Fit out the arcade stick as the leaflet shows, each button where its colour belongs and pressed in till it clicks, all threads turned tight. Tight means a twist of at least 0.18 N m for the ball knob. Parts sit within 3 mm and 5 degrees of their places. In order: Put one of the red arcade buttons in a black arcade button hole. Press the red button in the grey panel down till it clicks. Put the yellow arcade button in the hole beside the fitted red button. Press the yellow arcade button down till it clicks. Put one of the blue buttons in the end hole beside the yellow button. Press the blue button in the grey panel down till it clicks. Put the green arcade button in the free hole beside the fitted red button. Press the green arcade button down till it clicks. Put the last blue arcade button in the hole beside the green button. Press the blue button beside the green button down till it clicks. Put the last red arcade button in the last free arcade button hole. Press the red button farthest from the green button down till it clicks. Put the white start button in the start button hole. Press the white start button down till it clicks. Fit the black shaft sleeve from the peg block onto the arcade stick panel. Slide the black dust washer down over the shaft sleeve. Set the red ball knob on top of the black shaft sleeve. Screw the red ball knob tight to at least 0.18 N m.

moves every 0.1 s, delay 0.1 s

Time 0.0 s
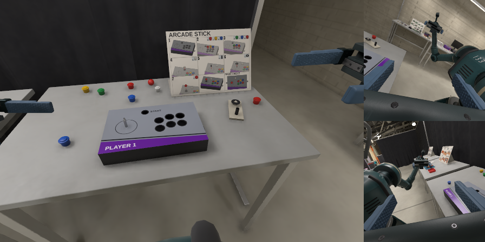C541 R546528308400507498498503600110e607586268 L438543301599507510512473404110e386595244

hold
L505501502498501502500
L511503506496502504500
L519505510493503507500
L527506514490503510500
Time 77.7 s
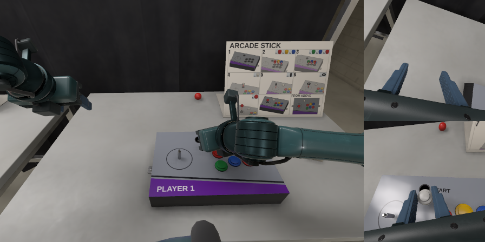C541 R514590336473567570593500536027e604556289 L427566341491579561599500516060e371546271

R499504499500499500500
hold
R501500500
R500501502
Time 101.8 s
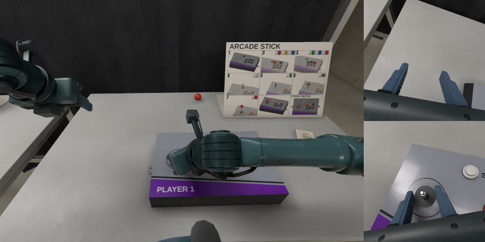C541 R495600326465577554583500555039e590561296 L427566341491579561599500516060e371546270

hold
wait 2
R500500500500500500510
hold
hold
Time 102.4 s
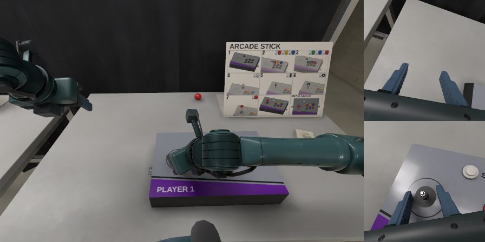C541 R495600326465577554583500555049e590561296 L427566341491579561599500516060e371546271

hold
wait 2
R500489500
R500476500
R500462500
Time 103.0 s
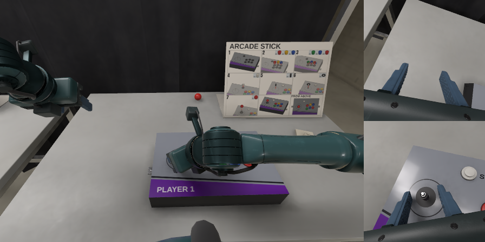C541 R495595326465577554583500555049e590558297 L427566341491579561599500516060e371546270

R500453499
R499449499
R499451500
R500460500e496474504
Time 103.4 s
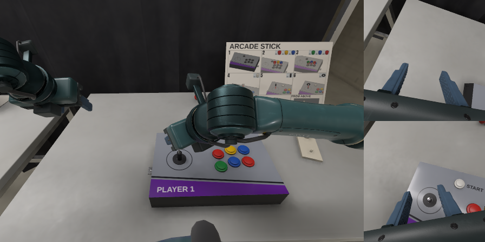C541 R495571326465577554583500555049e588547300 L427566341491579561599500516060e371546271

R500473500e498481502 Le500500500
R500486500
hold
hold
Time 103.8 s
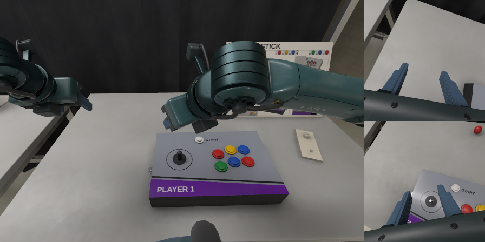C541 R495566325465577553583500555049e588542300 L427566341491579561599500516060e371546271

hold
B500500501
B500497509
B501492523
B501486539
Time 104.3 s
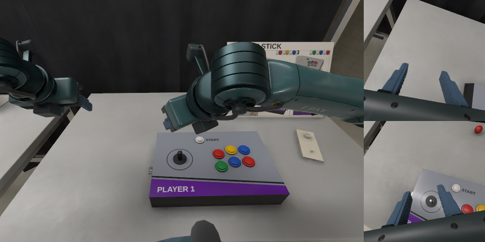C541 R495566325465577554583500555049e588542301 L427566341491579561599500516060e372546269

B502481551
B502477561
B503476567
B503476568
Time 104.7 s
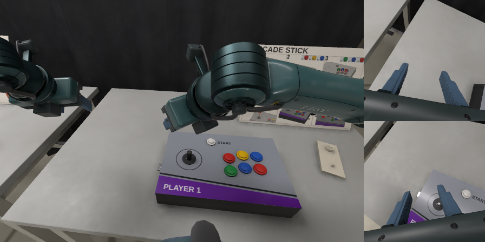C541 R495566325465577554583500555049e587542302 L427566341491579561599500516060e371546267

B503477564
B502480557
B502484545
B501489531
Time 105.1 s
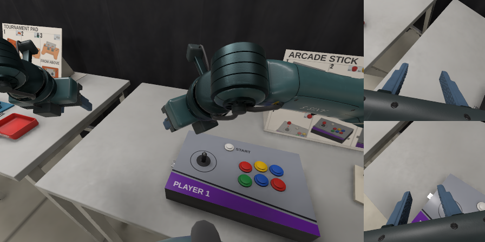C541 R495566325465577554583500555049e588542300 L427566341491578561599500516060e371546271

B500495515
hold
hold
hold
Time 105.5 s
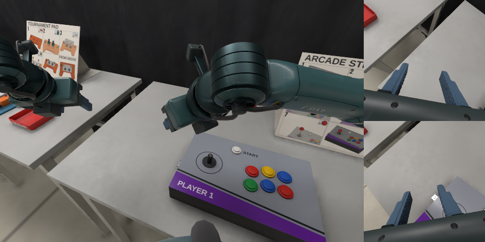C541 R495566325465577554583500555049e588542300 L427566341491579561599500516060e371546271

hold
hold
R508503508500503500511
R518507518500506500500
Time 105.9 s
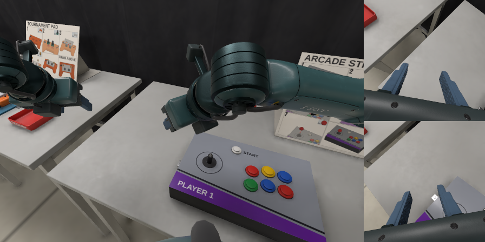C541 R496566327466577554584499554053e589542300 L427566341491579561599500516060e371546271

R527510527501508500500
R534512534501511500500
R538513538501512500500
R540514539501513500500
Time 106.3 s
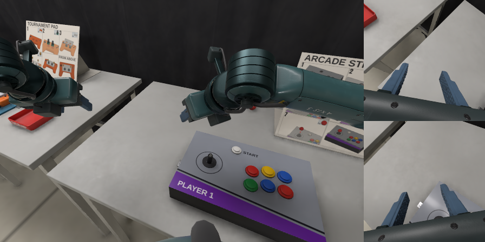C541 R510572341475576560592499540060e597546295 L427566341491579561599500516060e371546270

R540515539501513500500
R540515539501513500500
R540514540502513500500
R540514539502513500500e508502494
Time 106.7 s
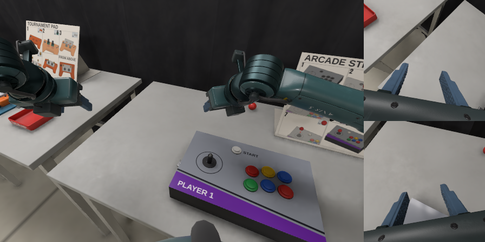C541 R527578359487575564598499522060e602550291 L427566341491579561599500516060e371546270

R540514538501513500500e505502496
R539513538501512500500
R538513537502512500500
R539514538502513500500
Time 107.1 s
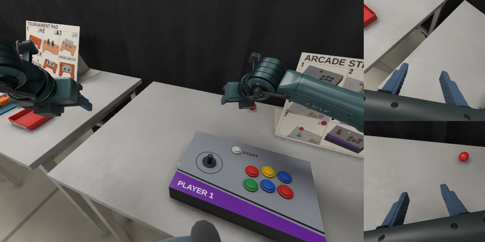C541 R547586378501574567600499500060e603552291 L427566341491579561599500516060e371546270

R539514538501513501500
R538513537501513501500
R538513537502513500500
R539514538502513500500
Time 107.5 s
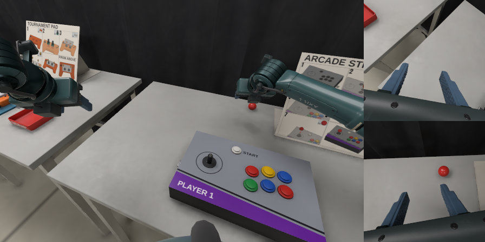C541 R562591393512573567598499482060e598554294 L427566341491579561599500516060e371546271

R537515536501512500500
R533516533501512500500
R521517522502511500500
R509517510502508500500
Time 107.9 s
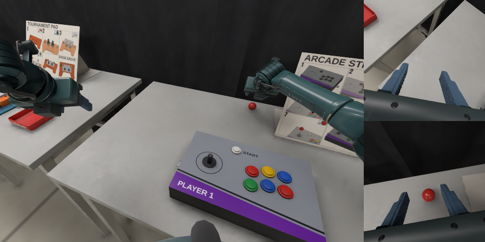C541 R576599407524573564594500465060e586555299 L427566341491579561599500516060e371546270

R502511502501504500500
R500503500
hold
hold
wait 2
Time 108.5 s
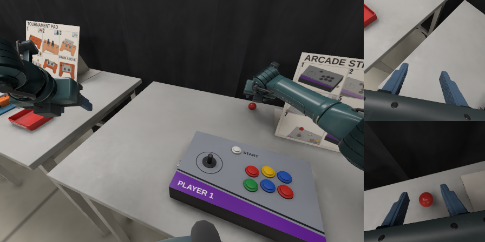C541 R576601407527572564592500462060e584556300 L427566341491579561599500516060e371546271

R499500501
hold
R499500500500501500500
R500500500
hold
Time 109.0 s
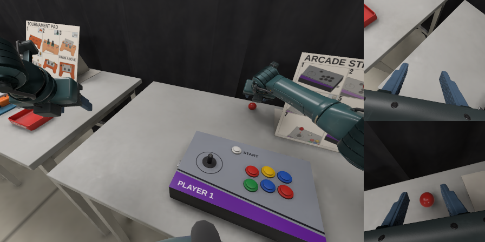C541 R576601407527572564592500461060e583556300 L427566341491579561599500516060e371546270

R500501500
R500508501
R499516502
R499520501
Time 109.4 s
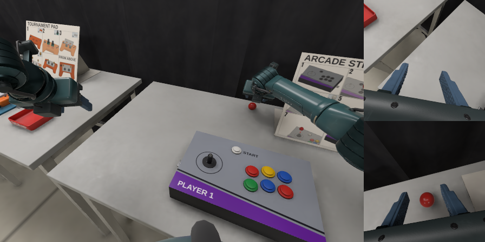C541 R576604408527572564592500461060e582558301 L427566341491579561599500516060e371546271

R500519501
R500517501
R500515500
R501509500
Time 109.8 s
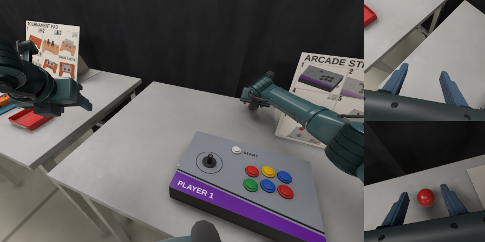C541 R576612408527572564592500461060e579561301 L427566341491579561599500516060e371546270

hold
hold
R499500500500499500460
R500500500500499500460
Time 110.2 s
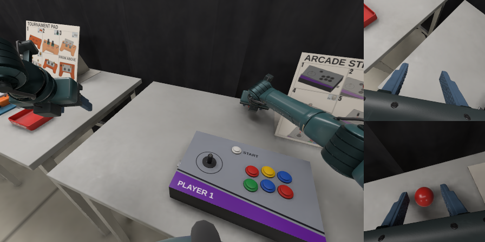C541 R576613408527572564592500461059e579561301 L427566341491579561599500516060e371546270

R500500499500500500460
R500500500500500500460
R500500500500500500463
hold
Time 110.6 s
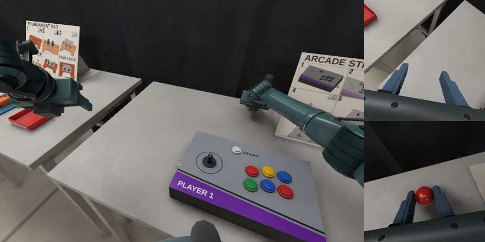C541 R576613408526572564592500462033e579561300 L427566341491579561599500516060e371546270

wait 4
R501500500
hold
hold
hold
R499490498
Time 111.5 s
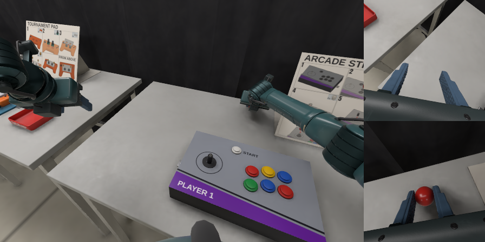C541 R576613408526572564592500462033e579561300 L427566341491579561599500516060e371546270

R497480495
R490477485500495500500
R481480474500490500500
R476485464500488500500
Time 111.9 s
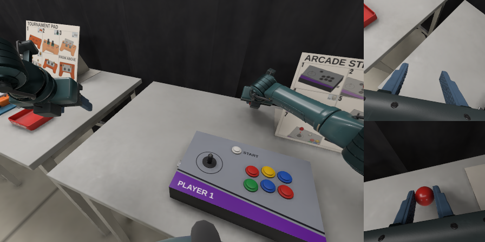C541 R572604401522572566595500468033e591559296 L427566341491579561599500516060e371546270

R472488458499486500500e537496479
R470489456499485500500e532496479
R470489456499486500500e526496481
R470489456499486500500e522497482
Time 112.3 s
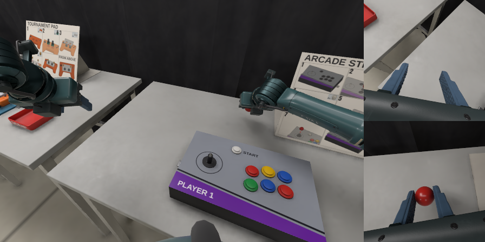C541 R560599382508572569599500489033e605557287 L427566341491579561599500516060e371546270

R470489456499485500500e519495484
R469489455499485500500
R469489455500485500500
R469489455500485500500
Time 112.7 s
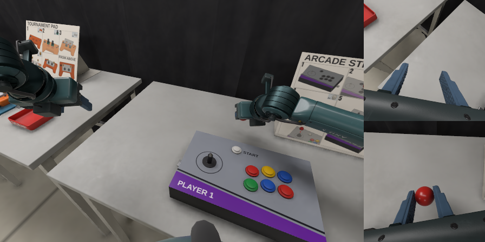C541 R547593362493572569599499511033e613556281 L427566341491579561599500516060e371546271

R469489455499485500500
R469489455499485500500e507494493
R470489455499486500500e506493495
R469489454499485500500e504496497
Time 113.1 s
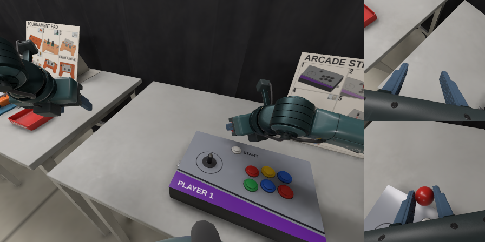C541 R533588340476572565594499535033e616554277 L427566341491579561599500516060e371546271

R469489454499485500500e502495500
R471490456500486500500
R472493457500486500500
R479502470499487501500
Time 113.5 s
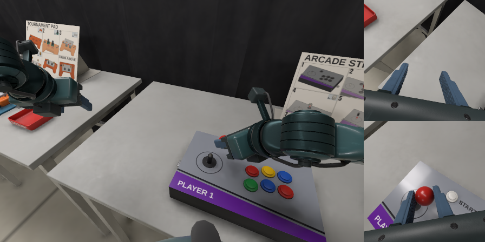C541 R521584321463572559584499554033e616553278 L427566341491579561599500516060e371546271

R490511486499490500500
R497511495500494500500
R499505499
hold
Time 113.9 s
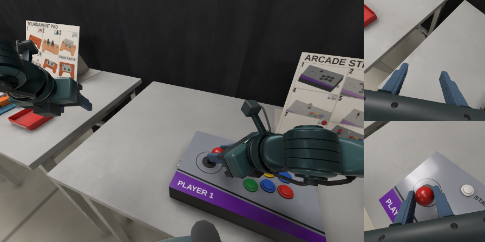C541 R519587319459572556580500560033e617555276 L427566341491579561599500516060e371546271

hold
R497499504
R495498508
R494498510
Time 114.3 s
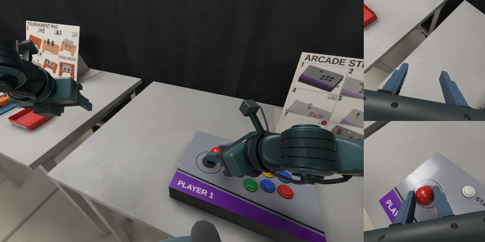C541 R518587320459572556580500560033e615555278 L427566341491579561599500516060e371546271

R494499509
R495500506
R497501504
R499502502
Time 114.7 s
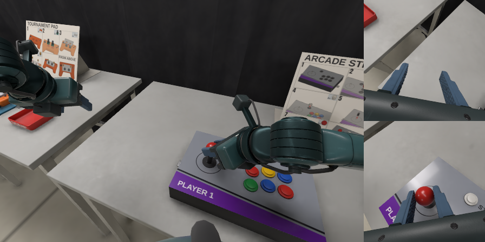C541 R516587323459572556580500560033e613555281 L427566341491579561599500516060e371546271

R500503501
R500504500
R500505500
R500505500
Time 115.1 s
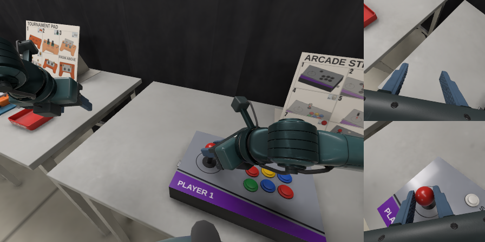C541 R516589323459572556580500560033e613556280 L427566341491579561599500516060e371546271

R500504500
R500502500
R500501500
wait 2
R500501500500499500522
Re501495500
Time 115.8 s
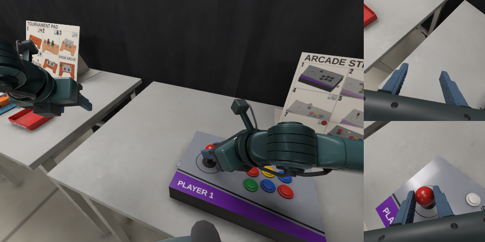C541 R516590323458572556580500560033e613557280 L427566341491579561599500516060e371546271

R500501500
hold
hold
hold
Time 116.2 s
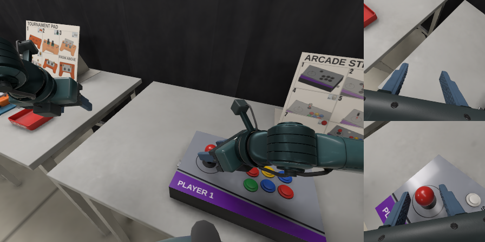C541 R516590323458572555580500561055e613555280 L427566341491579561599500516060e371546271

R500500500498501499500
R500501500495502498500
R500501500492503496500
R501501500488505494500
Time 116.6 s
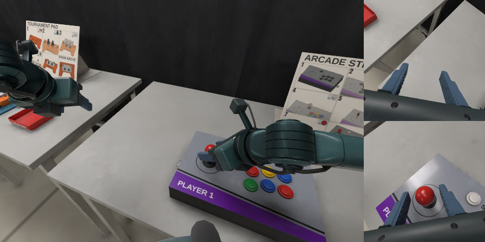C541 R516590323461576552581501559055e611554283 L427566341491579561599500516060e371546271

R500501500486506492500
R500501500485506492500
R500501499485505492500
R501502499485505492500
